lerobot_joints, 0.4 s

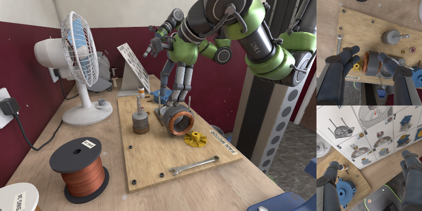R joints 18 -8 141 34 -85 108, 485 -303 214, 51 -26 -82, -57 -81 -10, 126, tips 0 -75 146, 12 74 147, -12 74 147. L joints 11 15 110 50 -105 103, 582 216 173, 28 -8 -96, 11 -99 11, 40, tips 0 28 151, 12 -29 152, -12 -28 153. Torso joints 703. Base. Camera 721 562 322, -27 -86 -44, -95 32 -3
{"right_j1.pos": 18.4, "right_j2.pos": -8.4, "right_j3.pos": 140.6, "right_j4.pos": 33.5, "right_j5.pos": -85.4, "right_j6.pos": 107.5, "right_grip.pos": 100, "right_thumb_x.pos": 0.0, "right_thumb_y.pos": -74.9, "right_thumb_z.pos": 145.6, "right_index_x.pos": 11.5, "right_index_y.pos": 73.7, "right_index_z.pos": 146.7, "right_middle_x.pos": -11.5, "right_middle_y.pos": 73.7, "right_middle_z.pos": 146.7, "left_j1.pos": 10.9, "left_j2.pos": 15.4, "left_j3.pos": 109.7, "left_j4.pos": 49.7, "left_j5.pos": -105.0, "left_j6.pos": 102.8, "left_grip.pos": 31, "left_thumb_x.pos": 0.0, "left_thumb_y.pos": 28.4, "left_thumb_z.pos": 151.1, "left_index_x.pos": 11.5, "left_index_y.pos": -28.7, "left_index_z.pos": 152.4, "left_middle_x.pos": -11.5, "left_middle_y.pos": -27.9, "left_middle_z.pos": 152.5, "t1.pos": 703.4, "forward.pos": 0.0, "left.pos": 0.0, "turn_left.pos": 0.0}

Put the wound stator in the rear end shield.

{"right_j1.pos": 18.4, "right_j2.pos": -8.4, "right_j3.pos": 140.6, "right_j4.pos": 33.5, "right_j5.pos": -85.4, "right_j6.pos": 107.5, "right_grip.pos": 100, "right_thumb_x.pos": 0.0, "right_thumb_y.pos": -74.8, "right_thumb_z.pos": 145.6, "right_index_x.pos": 11.5, "right_index_y.pos": 73.6, "right_index_z.pos": 146.8, "right_middle_x.pos": -11.5, "right_middle_y.pos": 73.6, "right_middle_z.pos": 146.8, "left_j1.pos": 15.7, "left_j2.pos": 14.0, "left_j3.pos": 108.9, "left_j4.pos": 55.5, "left_j5.pos": -99.3, "left_j6.pos": 117.0, "left_grip.pos": 98, "left_thumb_x.pos": 0.0, "left_thumb_y.pos": 71.4, "left_thumb_z.pos": 145.2, "left_index_x.pos": 11.5, "left_index_y.pos": -69.8, "left_index_z.pos": 146.4, "left_middle_x.pos": -11.5, "left_middle_y.pos": -69.8, "left_middle_z.pos": 146.5, "t1.pos": 703.4, "forward.pos": 0.0, "left.pos": -0.1, "turn_left.pos": 0.0}
